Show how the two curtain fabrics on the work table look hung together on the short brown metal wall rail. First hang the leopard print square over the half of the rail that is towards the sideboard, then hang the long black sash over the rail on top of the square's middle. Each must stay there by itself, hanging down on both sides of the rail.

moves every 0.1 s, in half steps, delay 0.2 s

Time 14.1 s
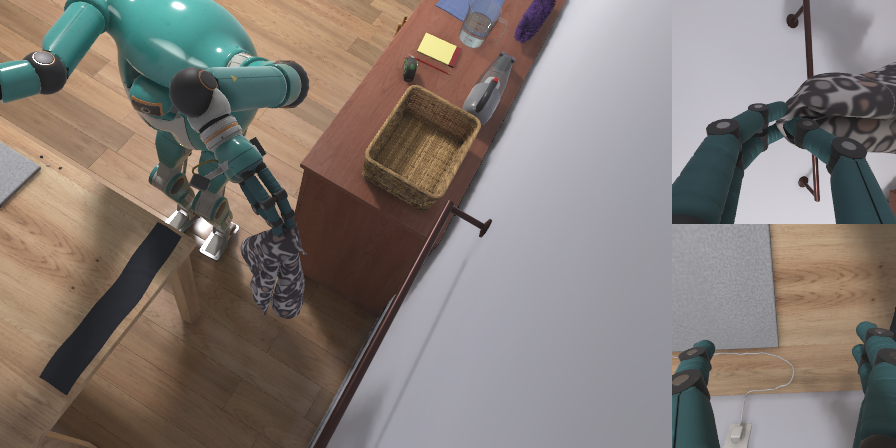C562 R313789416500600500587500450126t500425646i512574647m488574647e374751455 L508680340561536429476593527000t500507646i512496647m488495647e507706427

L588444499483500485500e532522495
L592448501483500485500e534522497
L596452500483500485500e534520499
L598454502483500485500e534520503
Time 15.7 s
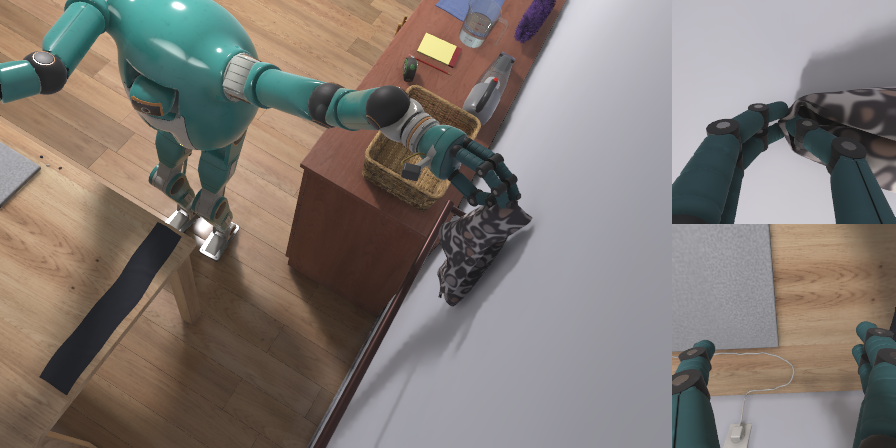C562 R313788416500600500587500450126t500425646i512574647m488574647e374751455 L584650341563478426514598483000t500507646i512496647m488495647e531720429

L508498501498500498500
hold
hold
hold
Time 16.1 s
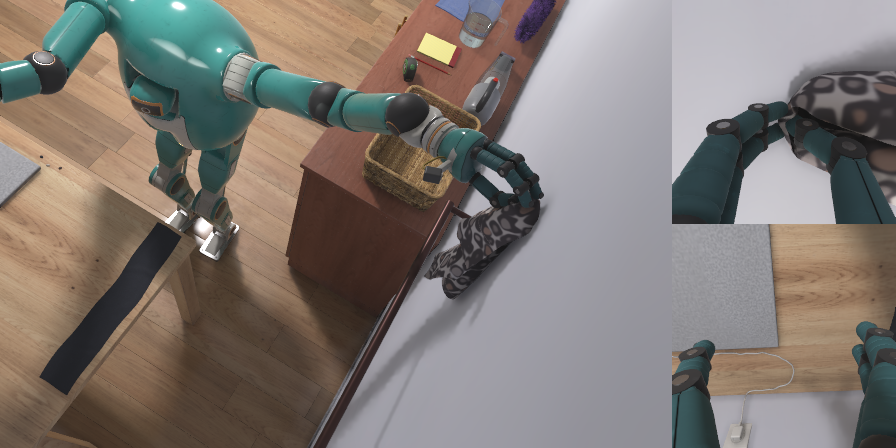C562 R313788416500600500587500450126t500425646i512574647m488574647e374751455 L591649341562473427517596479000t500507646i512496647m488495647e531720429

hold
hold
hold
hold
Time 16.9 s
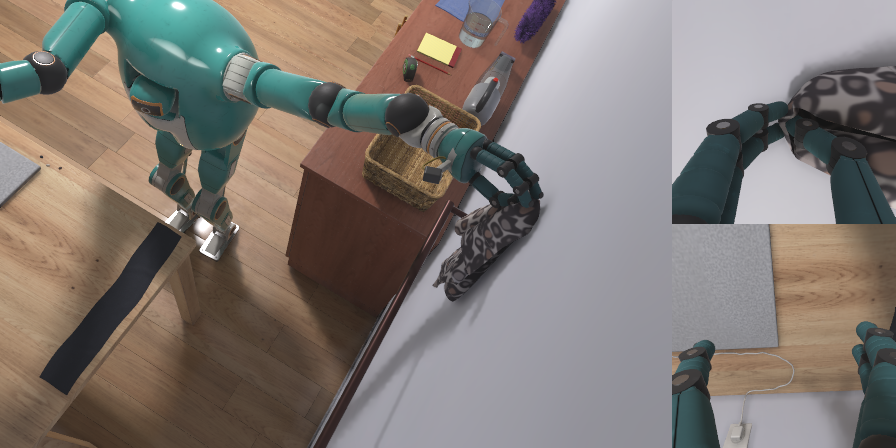C562 R313788416500600500587500450126t500425646i512574647m488574647e374751455 L591649341562473427517596479000t500507646i512496647m488495647e531720429

hold
hold
hold
hold
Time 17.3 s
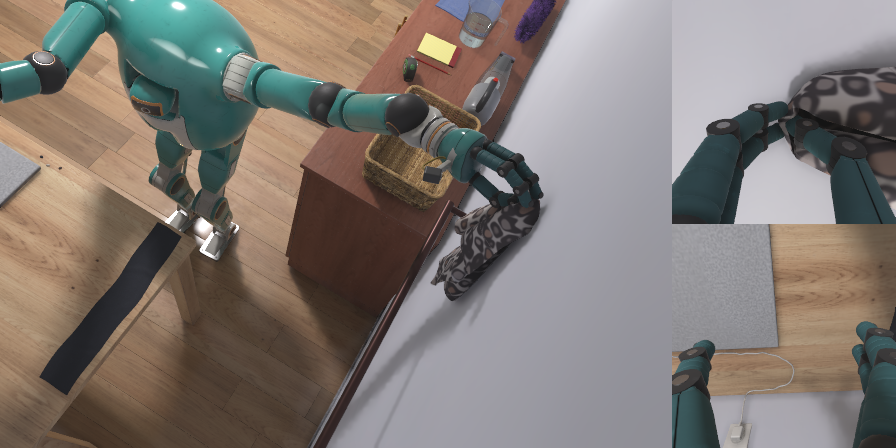C562 R313788416500600500587500450126t500425646i512574647m488574647e374751455 L591649341562473427517596479000t500507646i512496647m488495647e531720429

hold
hold
hold
hold
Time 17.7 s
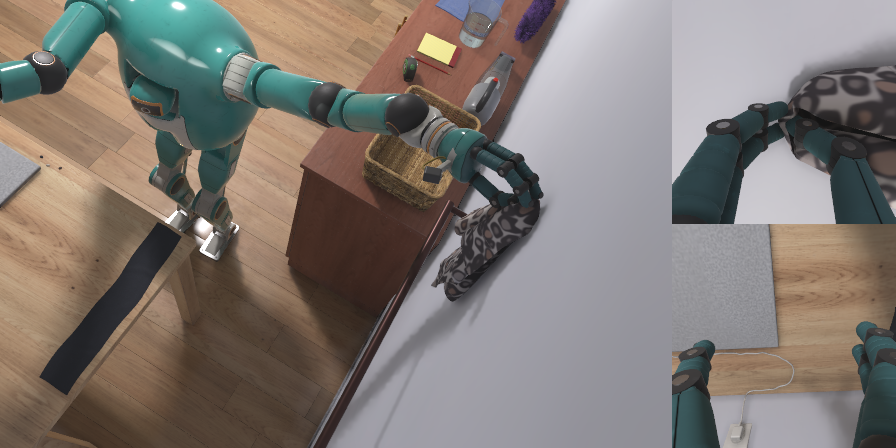C562 R313788416500600500587500450126t500425646i512574647m488574647e374751455 L591649341562473427517596479000t500507646i512496647m488495647e531720429

hold
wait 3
L496530500511500509500
L492562499524500520500
L492578499526498522500
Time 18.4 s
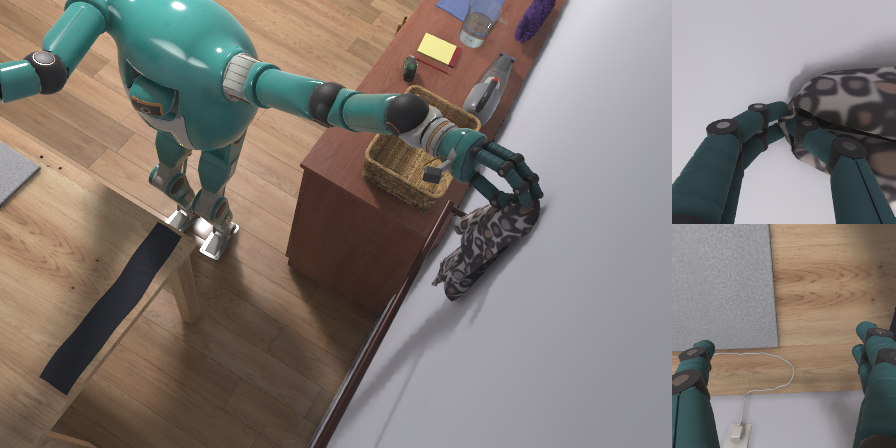C562 R313788416500600500587500450126t500425646i512574647m488574647e374751455 L591649341562473427517596479000t500507646i512496647m488495647e531720429

L492578501524498520500
L494580500522496518500
L494580502517496517500
L494582502515494515500
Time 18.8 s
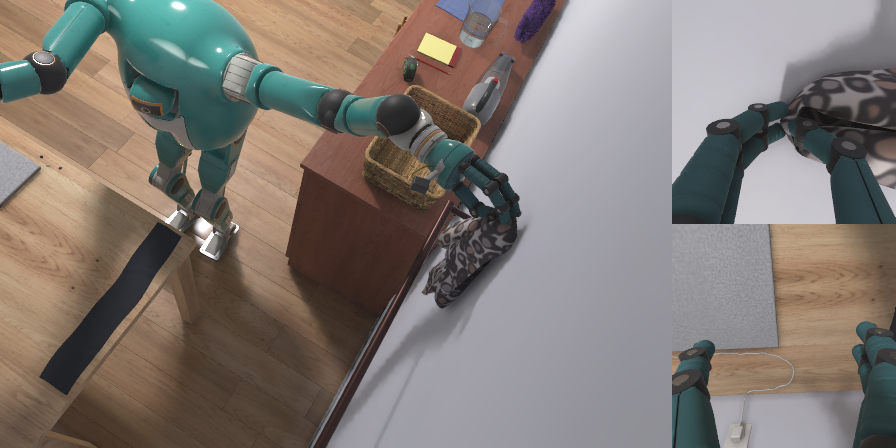C562 R313788416500600500587500450126t500425646i512574647m488574647e374751455 L589665341565495425503600496000t500507646i512496647m488495647e537726430

L492582505513494513500
L483576509513494513500
L469568517511496511500
L452558526509498509500
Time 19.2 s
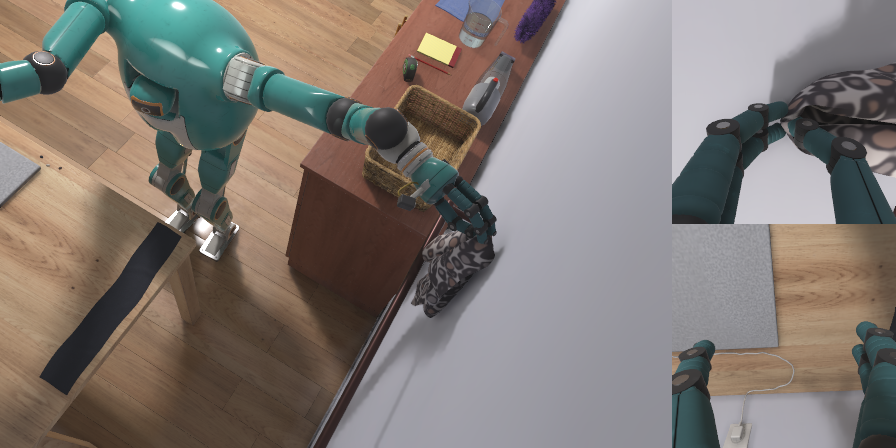C562 R313788416500600500587500450126t500425646i512574647m488574647e374751455 L587683342568511428492599508000t500507646i512496647m488495647e543734432

L441550535509500507500
L431544540507502507500
L427544540504502506500
L429544540504504504500
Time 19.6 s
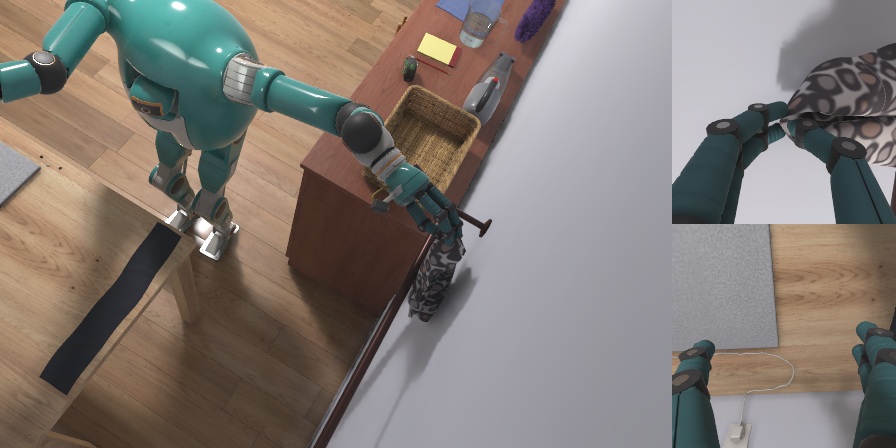C562 R313788416500600500587500450126t500425646i512574647m488574647e374751455 L578697347569521430486598515000t500507646i512496647m488495647e549741436

L433548538502504502500
L440556533500506500500e517532517
L448568528500506500500
L462578521500506502500
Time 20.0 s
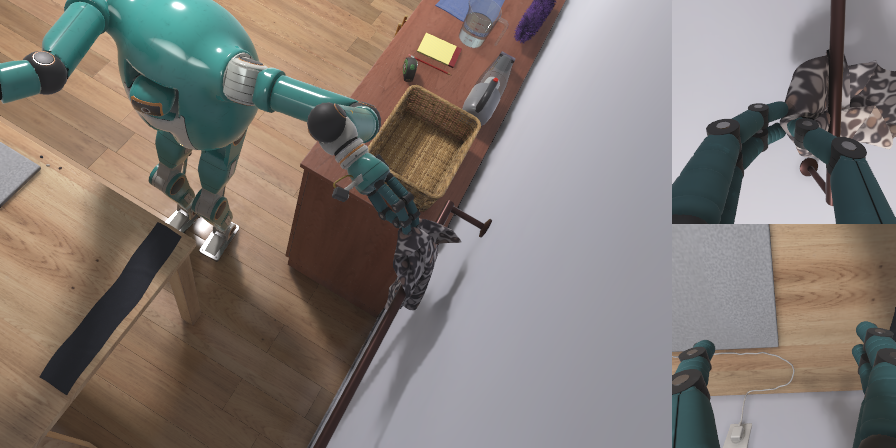C562 R313788416500600500587500450126t500425646i512574647m488574647e374751455 L562707356566524429484597517000t500507646i512496647m488495647e554746441

L475584514502506502500
L490588505502506502500
L504590498500506500500
L515580493500504500500e517540539
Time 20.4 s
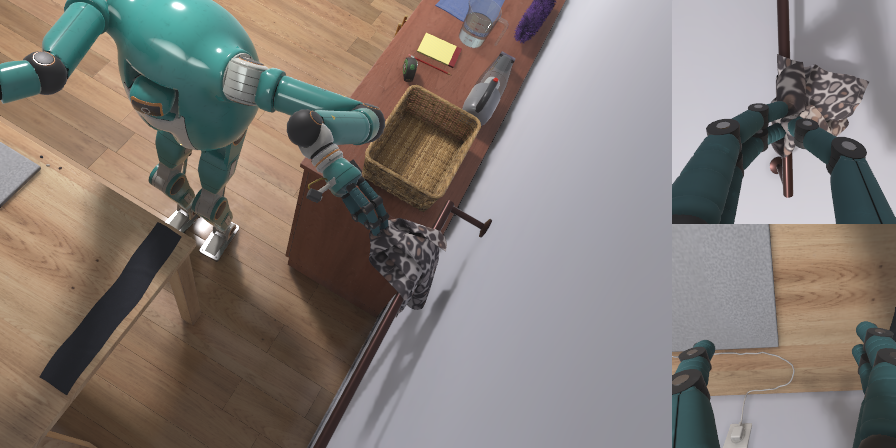C562 R313788416500600500587500450126t500425646i512574647m488574647e374751455 L553724361563524426484597518000t500507646i512496647m488495647e559755447

L521568490e510532527
L525556486e508526523
L531548481502502500500
L535542481
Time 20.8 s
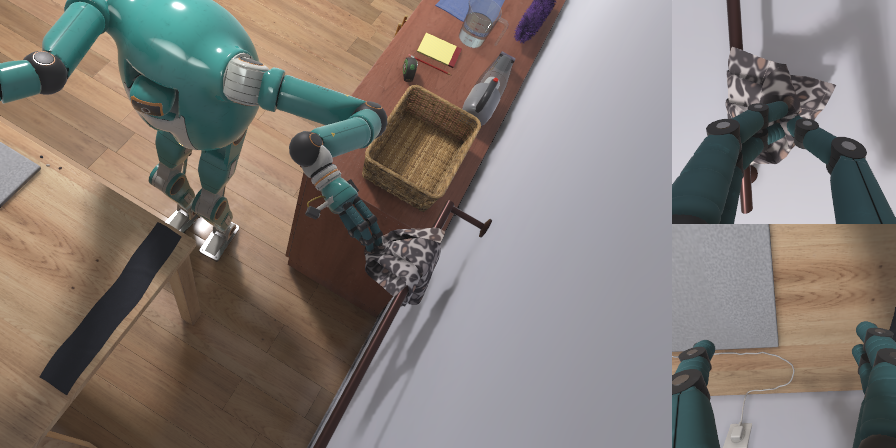C562 R313788416500600500587500450126t500425646i512574647m488574647e374751455 L556741360561524425485597518000t500507646i512496647m488495647e562763455

L531538485
L519524490
hold
hold
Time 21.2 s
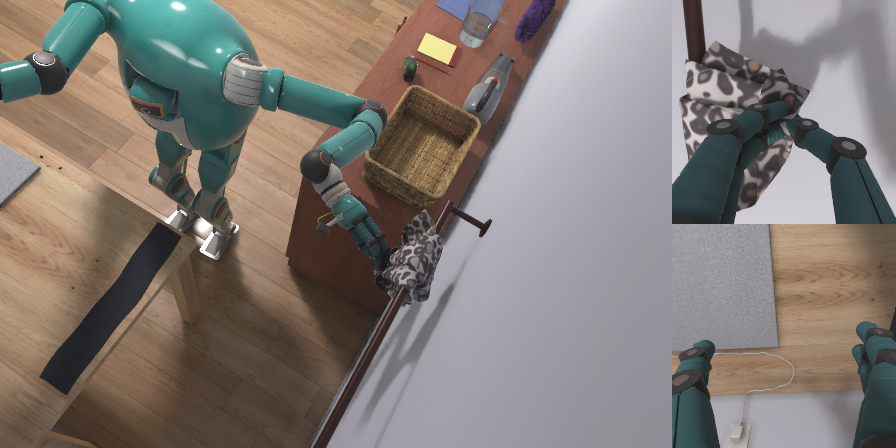C562 R313788416500600500587500450126t500425646i512574647m488574647e374751455 L562751356561524424485597519000t500507646i512496647m488495647e563766459

hold
hold
L500500500
hold
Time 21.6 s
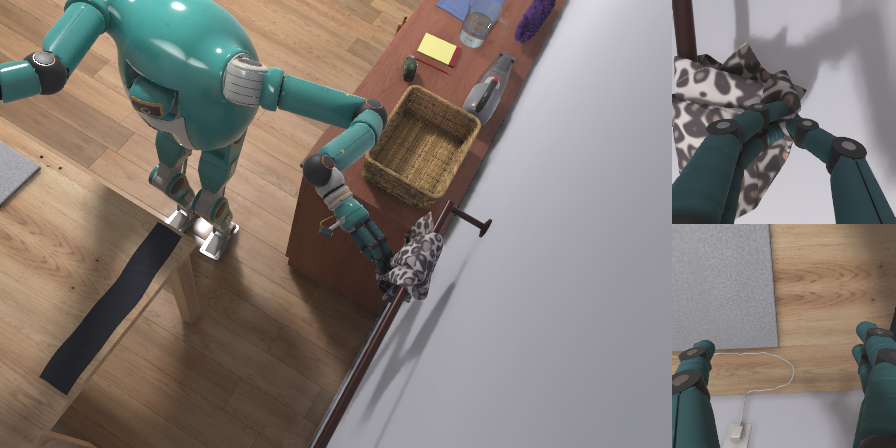C562 R313788416500600500587500450126t500425646i512574647m488574647e374752455 L563752355561524424485597519000t500507646i512496647m488495647e563766459

hold
hold
hold
hold
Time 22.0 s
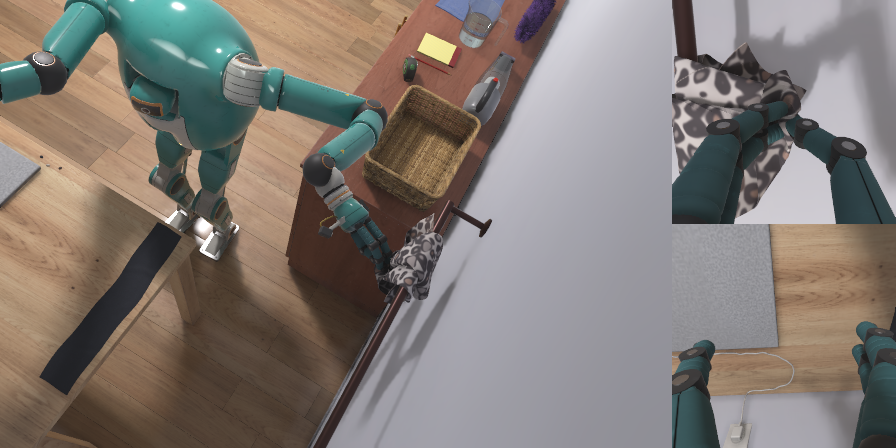C562 R313788416500600500587500450126t500425646i512574647m488574647e374752455 L563752355560524424485597519000t500507646i512496647m488495647e563766459

hold
hold
hold
hold
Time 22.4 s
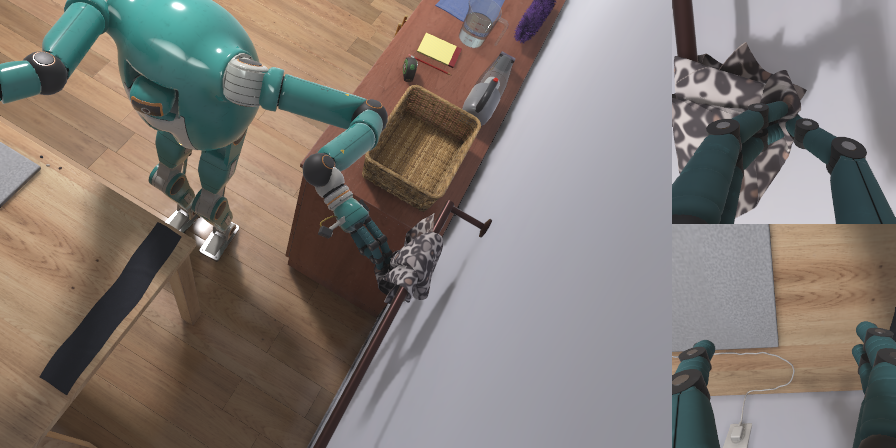C562 R313788416500600500587500450126t500425646i512574647m488574647e374752455 L563752355560524424485597519000t500507646i512496647m488495647e563766459

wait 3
Lt500488495i500509496m500509496
Lt500496497i500501498m500502498
Lt500508499i500490499m500491499
Lt500514499i500484499m500485499
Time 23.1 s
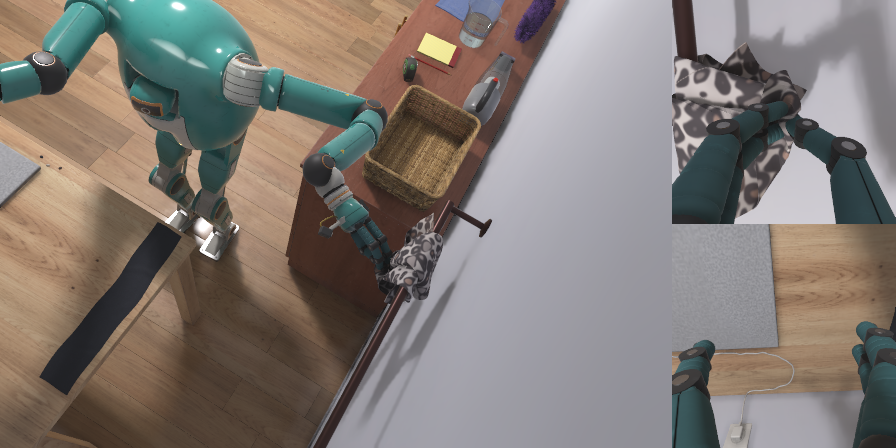C562 R313788416500600500587500450126t500425646i512574647m488574647e374752455 L563752355560524424485597519000t500507646i512495647m488495647e563766459

Lt500515500i500484500m500484500
Lt500509501i500490501m500490501
hold
Lt500501500i500499500m500499500
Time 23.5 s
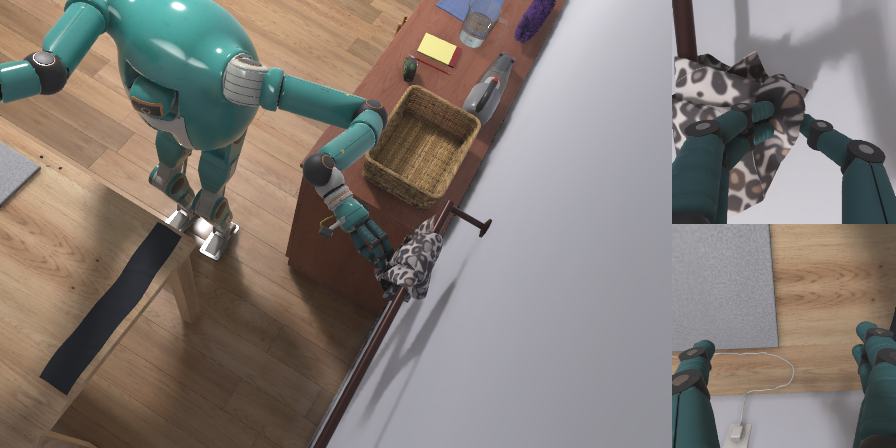C562 R313788416500600500587500450126t500425646i512574647m488574647e374752455 L563752355560524424485597519022t500520645i512481646m488481646e563766459

L490502503500502502500t500506500i500494500m500494500
L459506509504508504500t500510500i500490500m500490500
L429512514508514505500e499502492
L417522515512518505500m500494500e497498488
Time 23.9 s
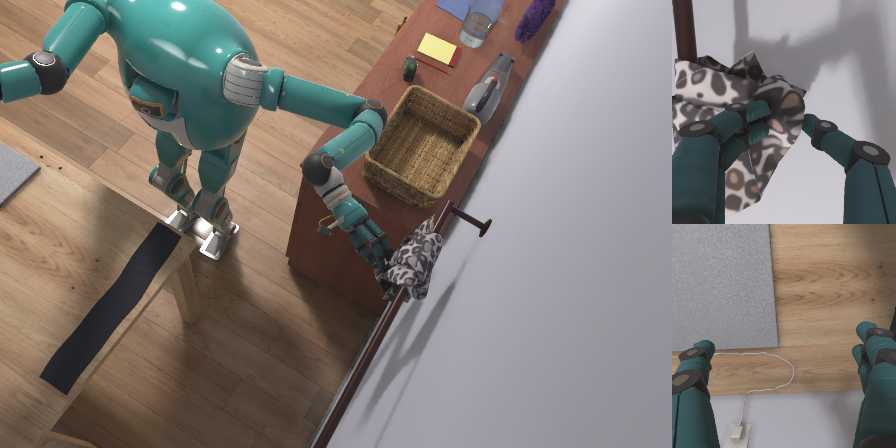C562 R313788416500600500587500450126t500425646i512574647m488574647e374752455 L561753356559525424484597520031t500525646i512476647m488477647e563766459

L415532513516518505500e497494484
L416548509522516504500e494490476
L418556507526516504500
L418562507528516504500
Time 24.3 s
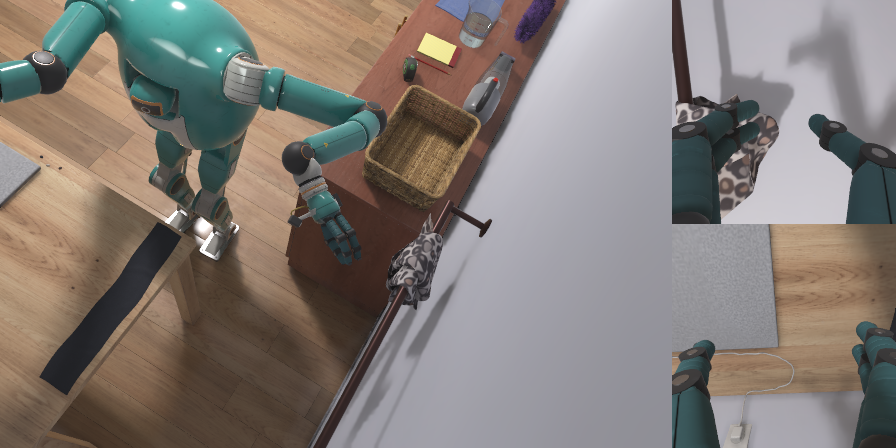C562 R313789416500600500587500450126t500425646i512574647m488574647e374751455 L543758359548535420484594532046t500532646i512469647m488469647e563766457

L416562509528516504500
L417562511530516504500
L419562511530516504500
L419562511528518504500
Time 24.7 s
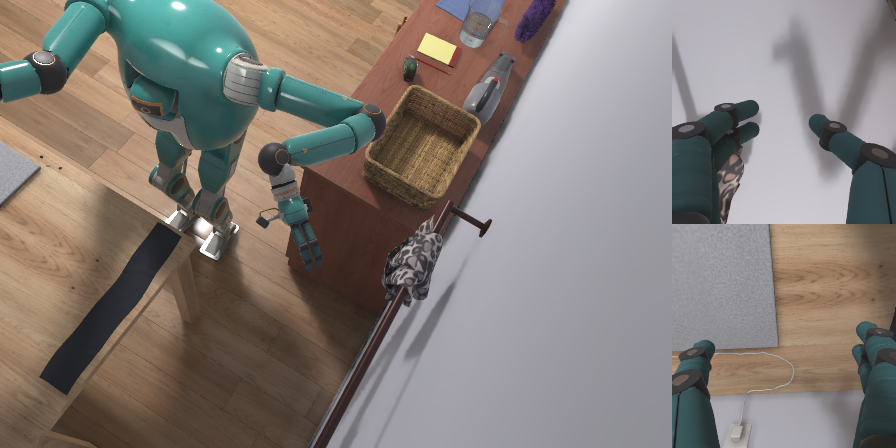C562 R313788416500600500587500450126t500425646i512574647m488574647e374751455 L525772361538553424488584552046t500532646i512469647m488469647e561760451

L419562511526518504500
L417562515526516504500
L419562517526516502500
L417562517526516502500
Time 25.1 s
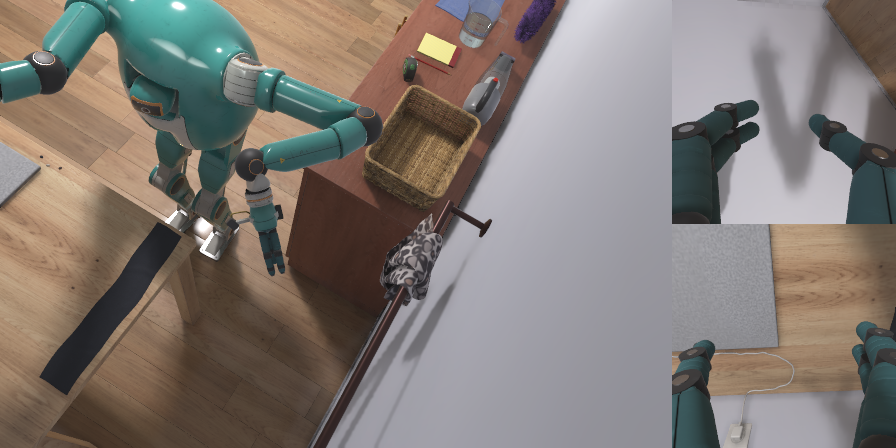C562 R313788416500600500587500450126t500425646i512574647m488574647e374751455 L507786364528568433494571570046t500532646i512469647m488469647e556752442

L417564519526516504500
L419562519526516504500
L419562521524516504500e444462452
L420562523524516504500
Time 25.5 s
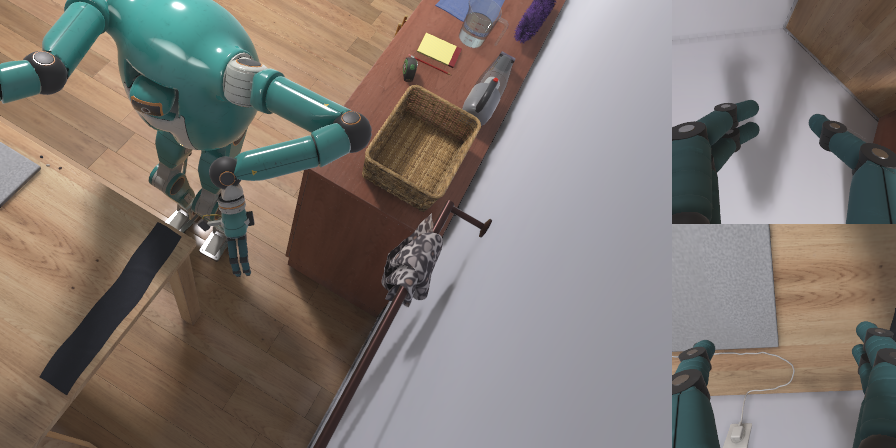C562 R313788416500600500587500450126t500425646i512574647m488574647e374751455 L489800368520581444502556583046t500532646i512469647m488469647e547744431

L418560525522516502500
L420562527522516502500
L420562527522516504500
L422562526522516504500
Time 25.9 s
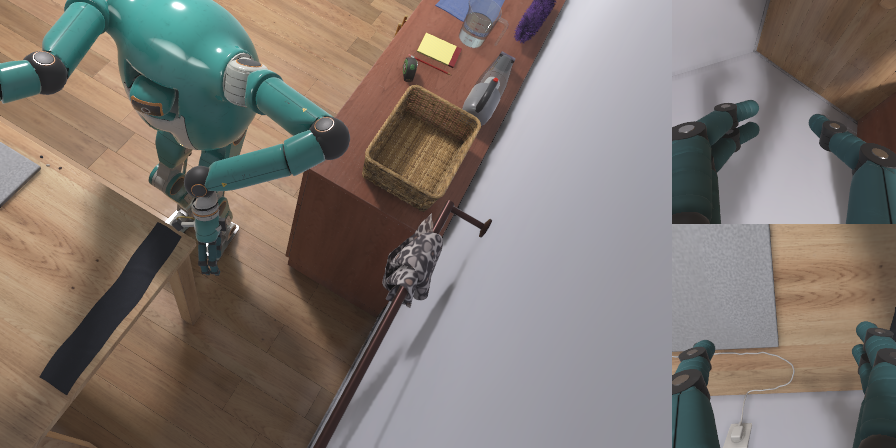C562 R313788416500600500587500450126t500425646i512574647m488574647e374751455 L471814374513590458512541590046t500532646i512469647m488469647e533736419

L420562527522516504500
L420562528522516504500e423506460
L420560530520514504500
L422560530520514504500
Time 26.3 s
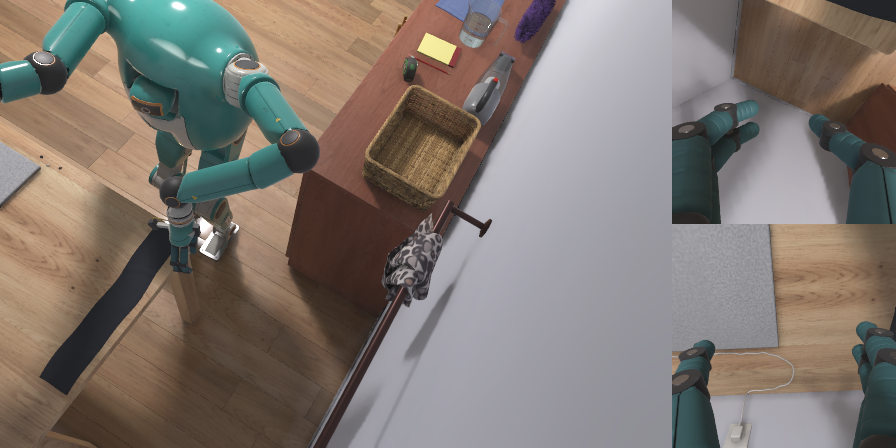C562 R313788416500600500587500450126t500425646i512574647m488574647e374751455 L453828380507596472522526594046t500532646i512469647m488469647e516736409

L422562530520514504500
L422562532518514505500
L422562532518514503500
L420562532518514505500e422548482
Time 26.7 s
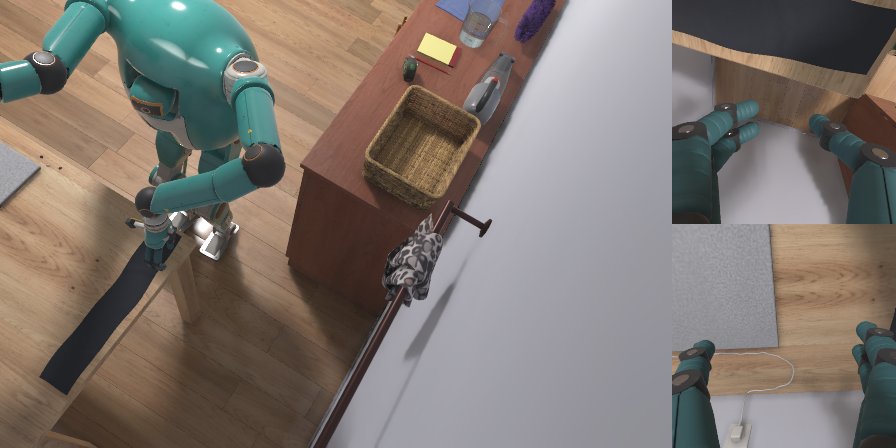C562 R313788416500600500587500450126t500425646i512574647m488574647e374751455 L436841387503599487531512594046t500532646i512469647m488469647e498741401

L432554530516512505500e435544487
L461530517510508503500
L490510505
hold
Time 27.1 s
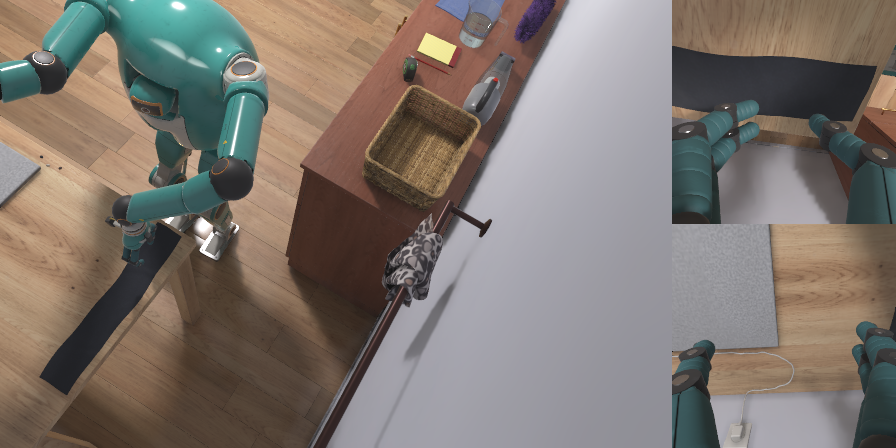C562 R313789416500600500587500450126t500425646i512574647m488574647e374751455 L420854394501600499540500592046t500532646i512469647m488469647e482751397

hold
hold
hold
L502500498
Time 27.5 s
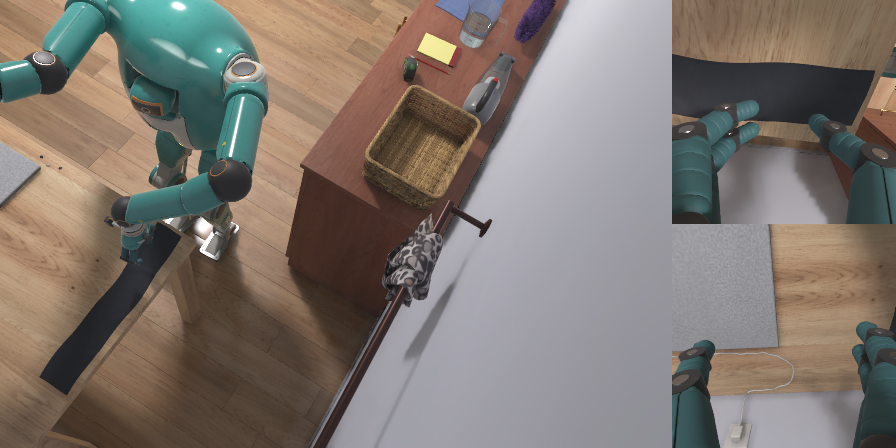C562 R313788416500600500587500450126t500425646i512574647m488574647e374751455 L420854395500600500540500592046t500532646i512469647m488469647e481752397

hold
hold
hold
L500538500
L500572502
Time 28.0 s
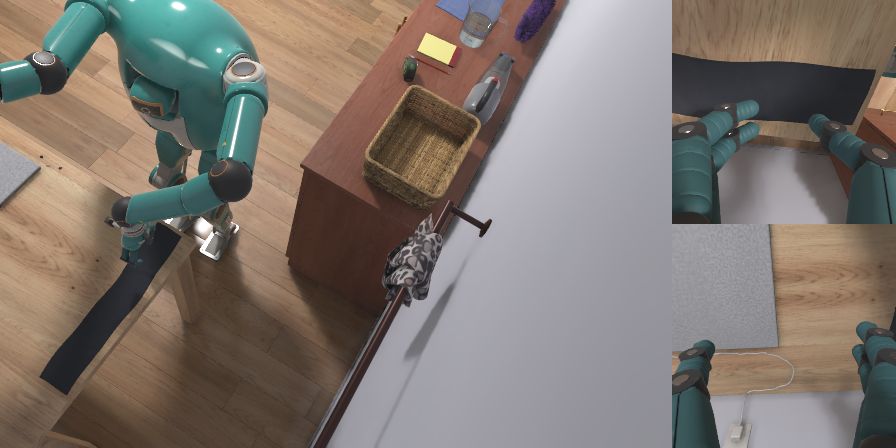C562 R313788416500600500587500450126t500425646i512574647m488574647e374751455 L420854394500600500540500592046t500532646i512469647m488469647e481752397

L502576502
L500558500500500500500e480534498
L500542502
L500530502
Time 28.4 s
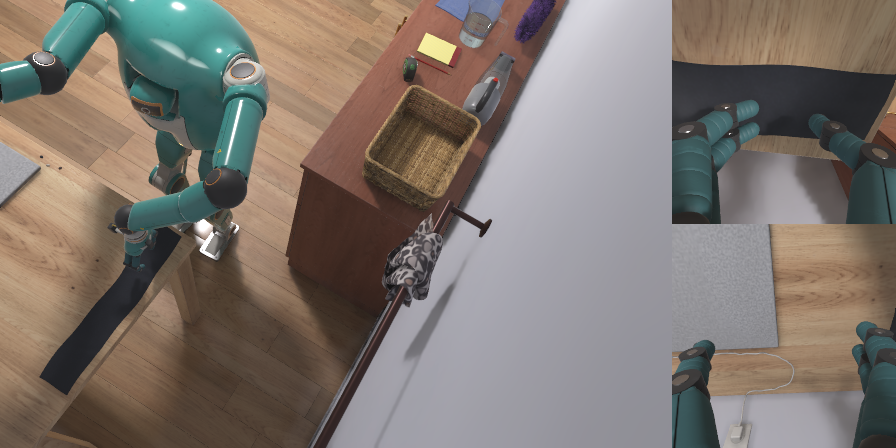C562 R313789416500600500587500450126t500425646i512574647m488574647e374752455 L420865394500600500540500592046t500532646i512469647m488469647e479760396

L500516500
L502508500
hold
Lt500495500i500504500m500504500
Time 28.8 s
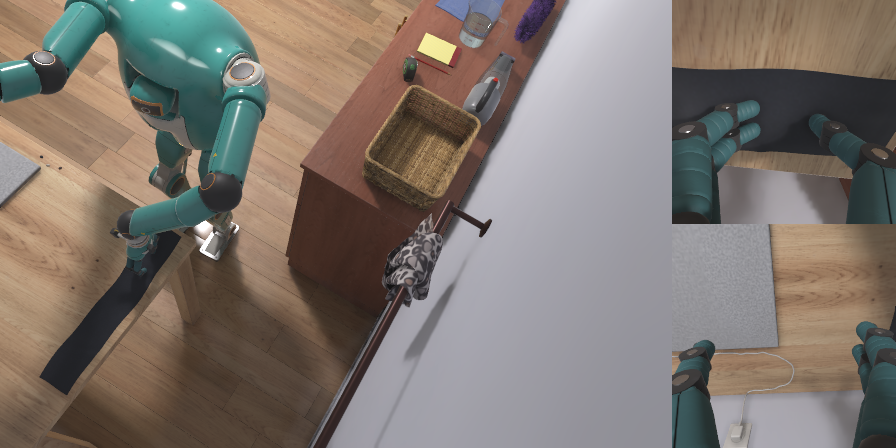C562 R313788417500600500587500450126t500425646i512574647m488574647e374751455 L420871394500600500540500592045t500532646i512470646m488470646e476764396

Lm500505500
Lt500495500i500505500
Lt500495500i500504500m500505500
Lt500495500i500504500m500504500
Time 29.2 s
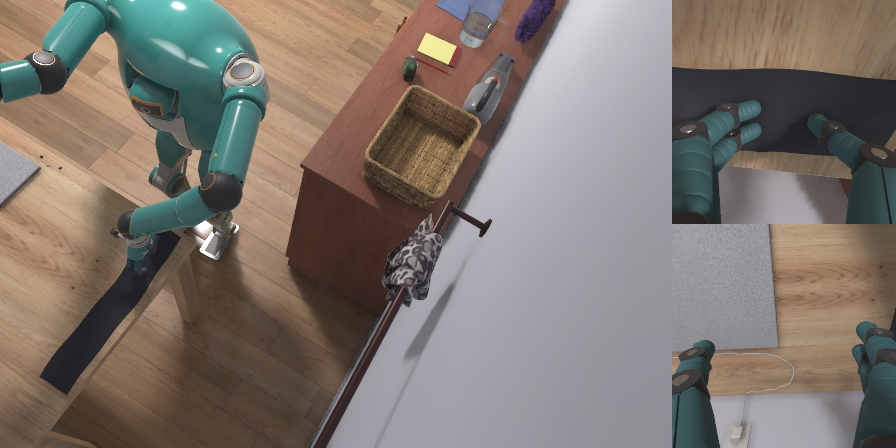C562 R313789416500600500587500450126t500425646i512574647m488574647e374752455 L420871394500600500540500592041t500530646i512472646m488471646e476764395

Lt500495500i500504500m500504500
Lt500495500i500504500m500504500
Lt500495500i500504501m500504501
Lt500495500i500504501m500504501
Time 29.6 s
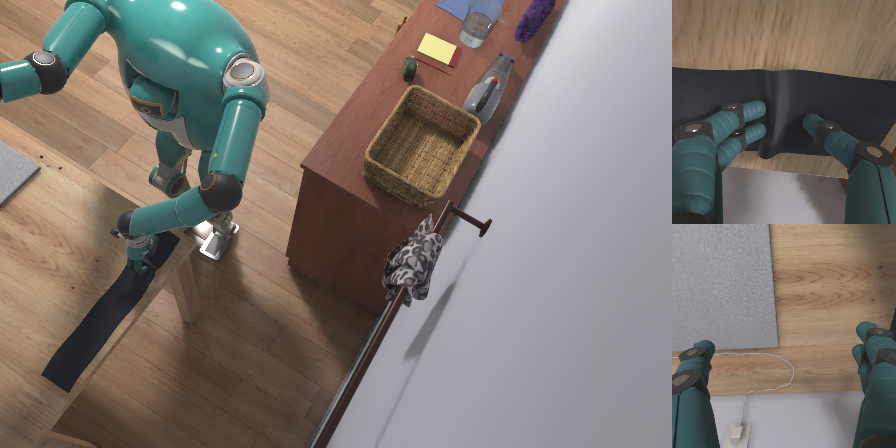C562 R313789417500600500587500450126t500425646i512574647m488574647e374752455 L420871394500600500540500591033t500526646i512476646m488476646e476764395

Lt500495500i500504500m500504500
Lt500495500i500505500m500505500
Lt500495500i500505500m500505500
Lt500495500i500505500m500504500
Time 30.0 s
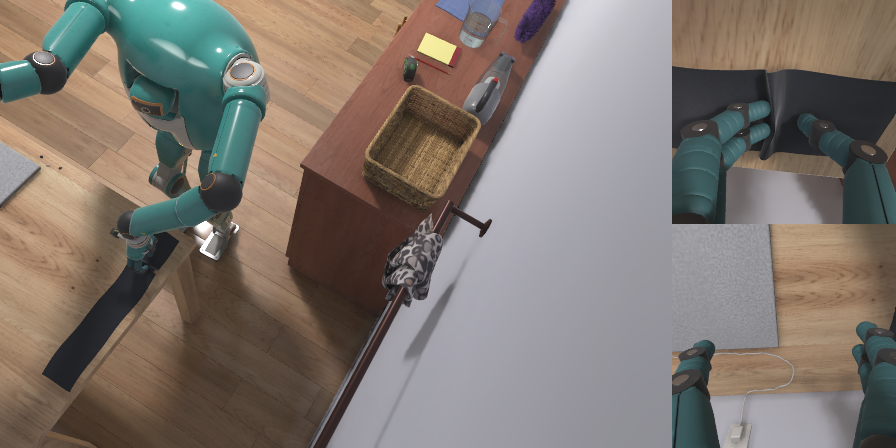C562 R313788416500600500587500450126t500425646i512574647m488574647e374751455 L420871394500600500540500592023t500521645i512480647m488480647e476764395

Lt500495500i500505500m500504500
Lt500495500i500505500m500504500
Lt500496500i500504500m500504500
Lt500496500i500504500m500504500
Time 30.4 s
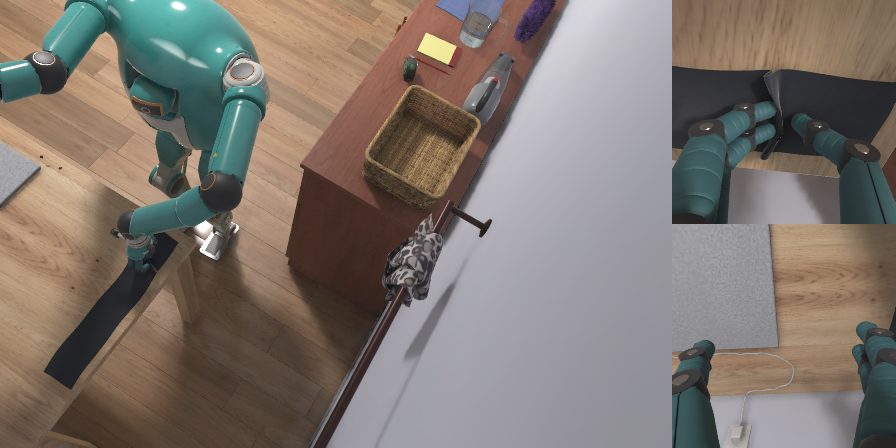C562 R313788417500600500587500450126t500425646i512574647m488574647e374751455 L420871394500600500540500591013t500515645i512486646m488485646e476764395

Lt500496500i500504500m500504500
Lt500496501i500504501m500504501
Lt500496501i500504501m500504501
Lt500496500i500504500m500504500
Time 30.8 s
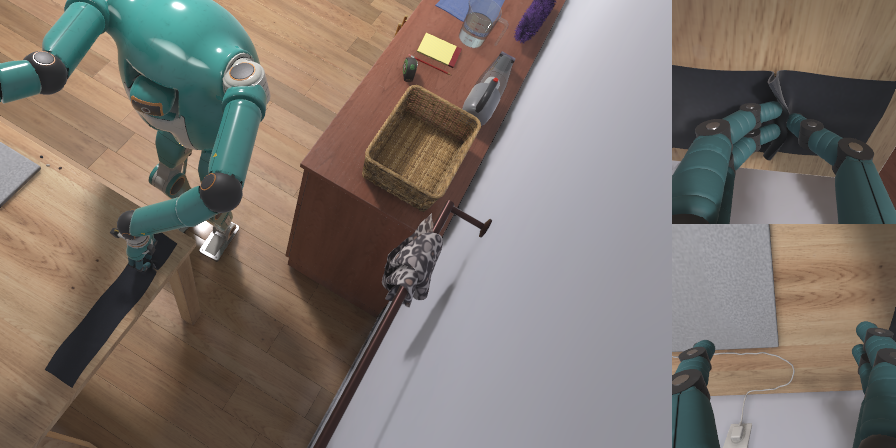C562 R313788417500600500587500450126t500425646i512574647m488574647e374751455 L420871394500600500540500592003t500510645i512490646m488490646e476764395

Lt500495500i500505500m500505500
Lt500499500i500506500m500506500
Li500504500
Lt500497499i500503499m500503499
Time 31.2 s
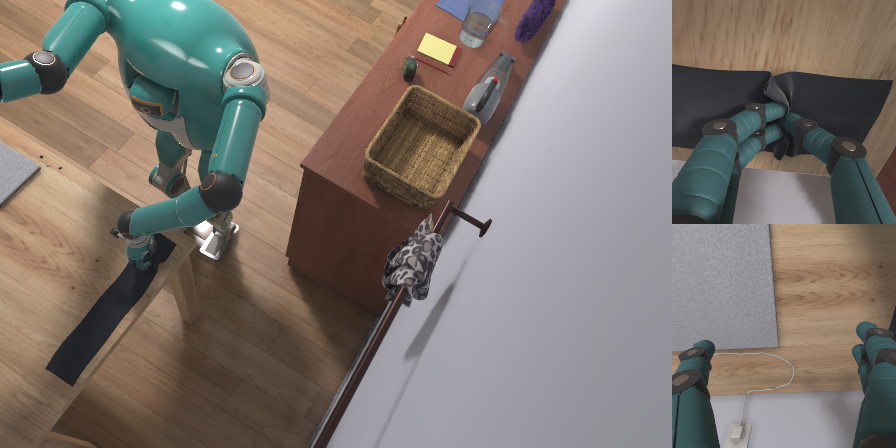C562 R313788417500600500587500450126t500425646i512574647m488574647e374751455 L420871394500600500540500592000t500507646i512493647m488493647e476764395

Lt500491497i500506497m500505497
Lt500487495i500509496m500508496
Lt500486493i500510495m500510495
hold
hold
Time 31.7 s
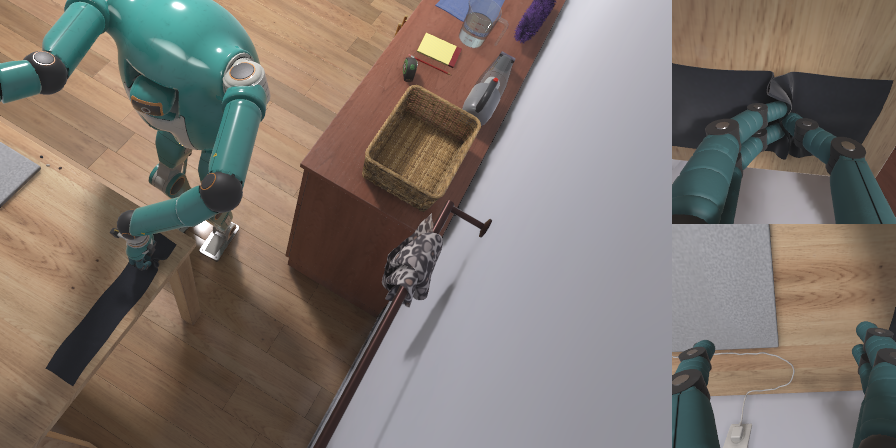C562 R313788417500600500587500450126t500425646i512574647m488574647e374752455 L420871394500600500540500592000t500507646i512495647m488494647e476764395

L502504502t500487494
L502484502
L502458500
L498424498
L500406500e523438508
L500398500e523434512
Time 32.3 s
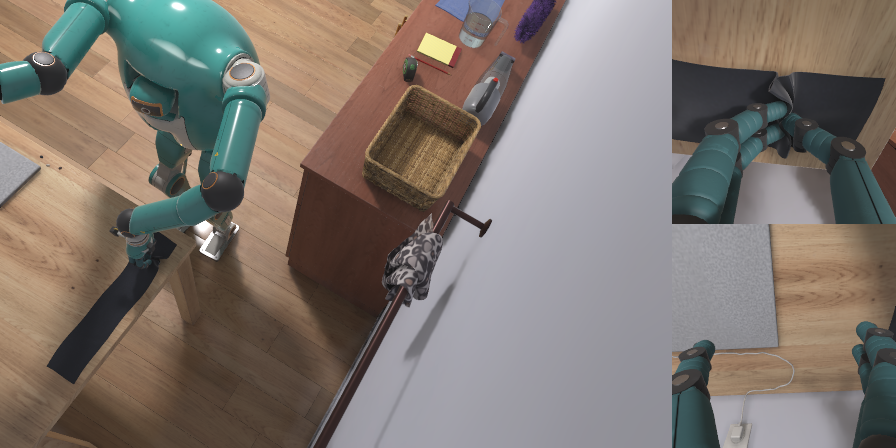C562 R313788416500600500587500450126t500425646i512574647m488574647e374751455 L420867394500600500540500592000t500507646i512495647m488494647e478761395

L500398500
L500396498
L500406500
L500442500
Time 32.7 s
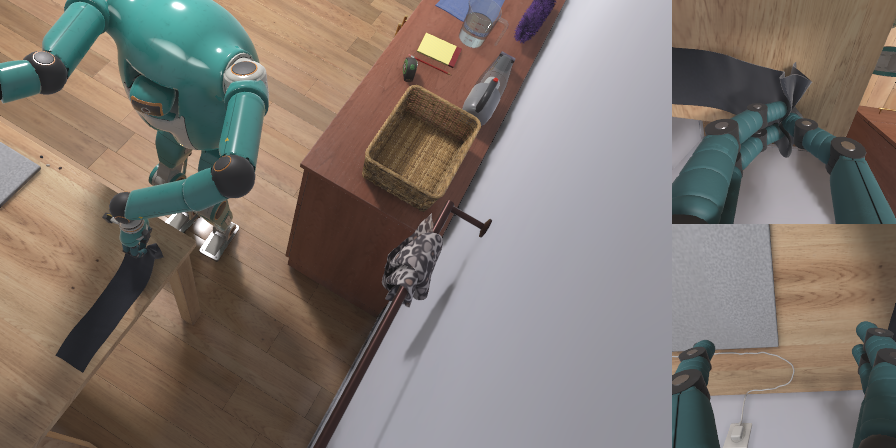C562 R313788416500600500587500450126t500425646i512574647m488574647e374751455 L420845394500600500540500591000t500507646i512495647m488494647e484747398

L500482500
L500502500
hold
hold
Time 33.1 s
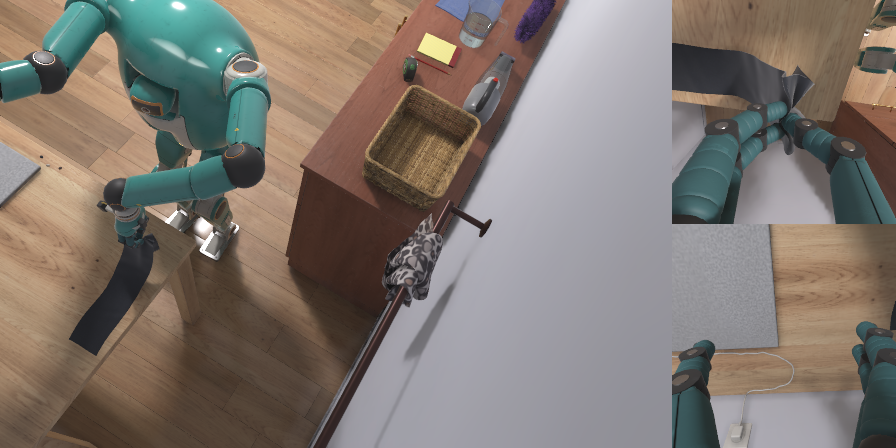C562 R313788416500600500587500450126t500425646i512574647m488574647e374751455 L420832395500600500540500591000t500507646i512495647m488494647e488741400

hold
hold
L498502500
hold
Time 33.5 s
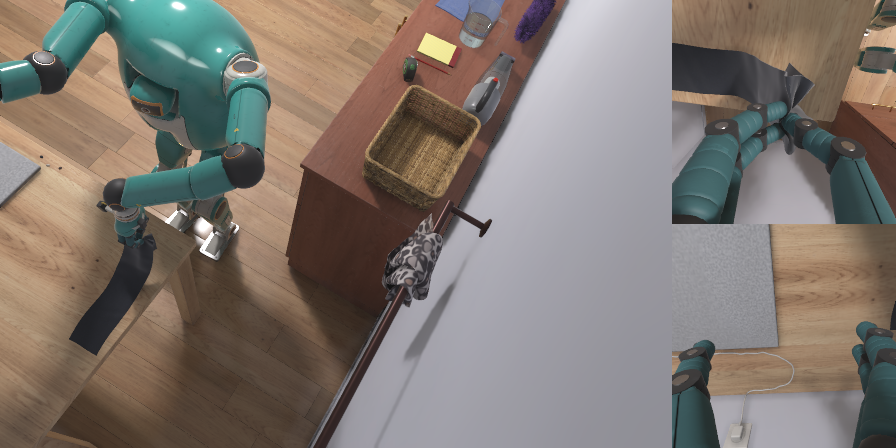C562 R313788416500600500587500450126t500425646i512574647m488574647e374751455 L420832395500600500540500592000t500507646i512495647m488494647e488741400

hold
hold
hold
hold
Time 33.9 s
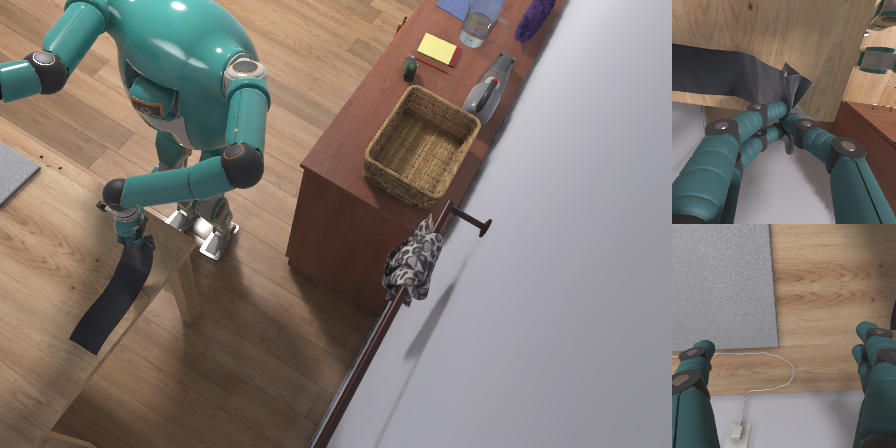C562 R313788416500600500587500450126t500425646i512574647m488574647e374751455 L420832395500600500540500592000t500507646i512495647m488494647e487742400

hold
hold
hold
hold
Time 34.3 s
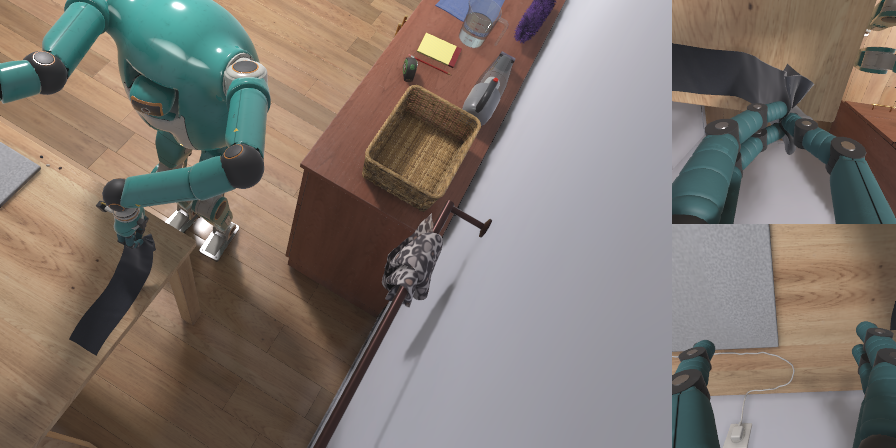C562 R313788416500600500587500450126t500425646i512574647m488574647e374751455 L420832395500600500540500592000t500507646i512495647m488494647e487742400

hold
hold
hold
hold
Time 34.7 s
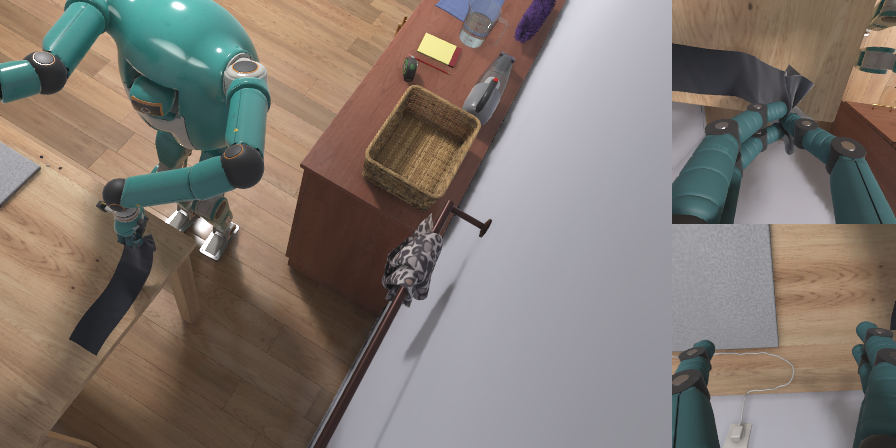C562 R313788416500600500587500450126t500425646i512574647m488574647e374751455 L420832395500600500540500592000t500507646i512495647m488494647e487742400

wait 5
L513456491492496503500e521466514
L525412482482492505500
L528394480478490506500
L531400481480492506500
L530400478480492506500
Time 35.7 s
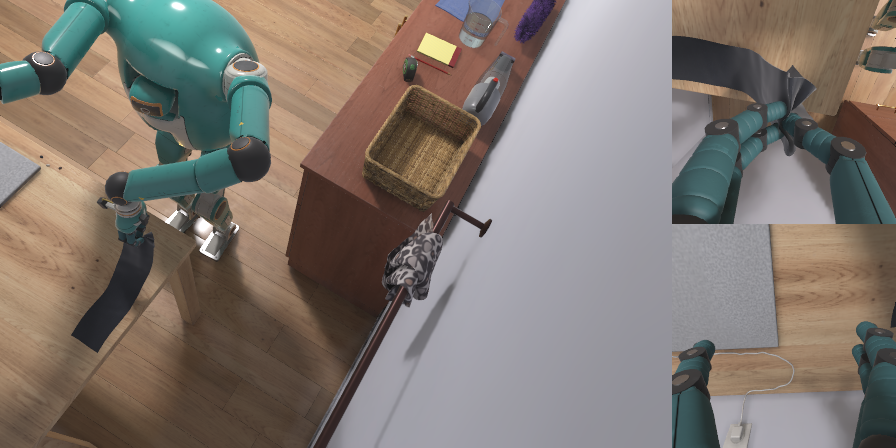C562 R313788416500600500587500450126t500425646i512574647m488574647e374751455 L423823392498600494538507592000t500507646i512495647m488494647e492735403

L530400476480490506500
L530400479480490506500e549466534
L534398479480492506500e545468539
L534400479478492506500
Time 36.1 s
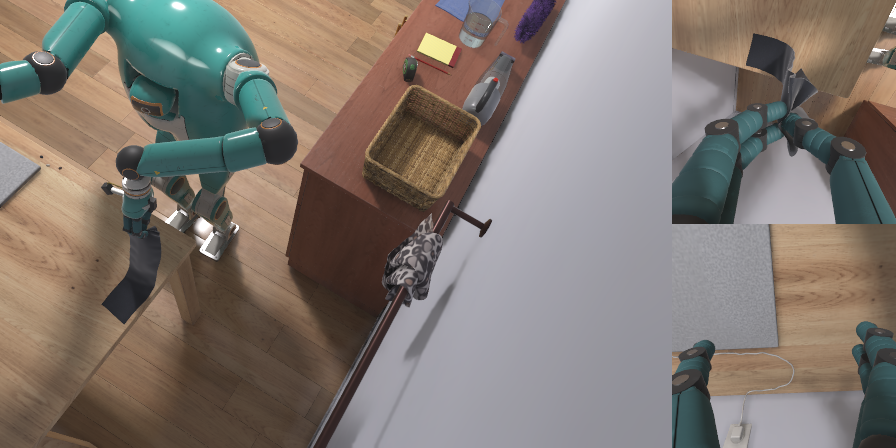C562 R313789416500600500587500450126t500425646i512574647m488574647e374751455 L429801387494597479531522593000t500507646i512495647m488494647e505727409

L534402477478490506500
L536404477478490504500
L536402477478490504500
L538402479478490504500
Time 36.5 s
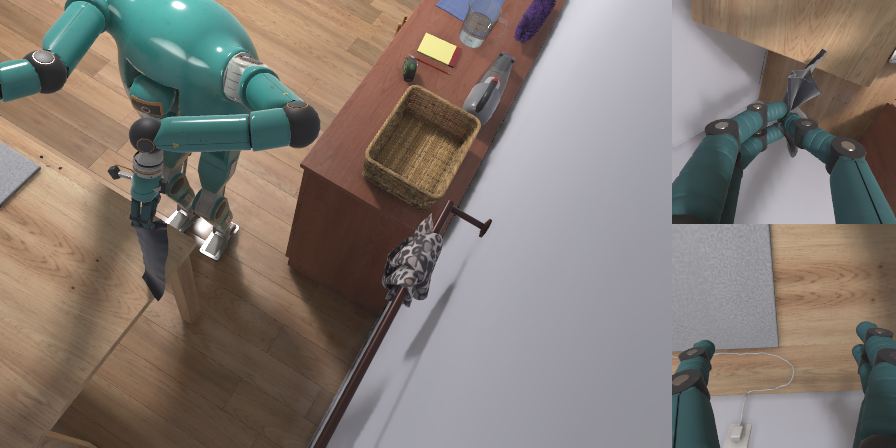C562 R313788416500600500587500450126t500425646i512574647m488574647e373751455 L437779383491593463523538590000t500507646i512495647m488494647e515722417

L540402479476490504500e526488528
L540404479476490502500
L540404479476490502500
L542402479476490502500
